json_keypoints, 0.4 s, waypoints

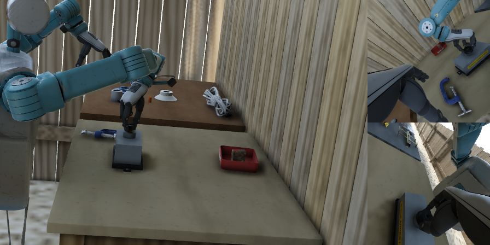R 460 -50 993, 0 0 -100, -88 -47 0, 16, tips 12 24 124, 17 65 125, 7 45 62. L 419 209 1114, 0 0 -100, -93 36 0, 96, tips 15 13 123, 21 -105 124, 4 -106 126. Camera -271 -1765 1511, 46 85 -25, 89 -44 11
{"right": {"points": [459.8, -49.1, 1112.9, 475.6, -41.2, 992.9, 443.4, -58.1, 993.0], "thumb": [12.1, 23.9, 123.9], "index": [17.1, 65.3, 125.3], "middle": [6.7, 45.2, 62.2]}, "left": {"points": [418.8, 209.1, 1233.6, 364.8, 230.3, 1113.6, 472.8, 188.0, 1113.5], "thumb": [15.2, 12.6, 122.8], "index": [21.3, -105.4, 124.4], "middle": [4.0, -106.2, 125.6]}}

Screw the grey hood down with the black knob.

{"right": {"points": [460.3, -49.5, 1113.3, 477.4, -41.6, 993.3, 442.7, -58.9, 993.4], "thumb": [11.0, 22.6, 124.0], "index": [17.1, 67.5, 125.9], "middle": [6.7, 45.2, 62.1]}, "left": {"points": [419.1, 208.7, 1233.5, 365.1, 230.0, 1113.6, 473.1, 187.7, 1113.5], "thumb": [15.3, 12.8, 123.2], "index": [21.2, -105.4, 124.4], "middle": [4.0, -106.4, 125.6]}}
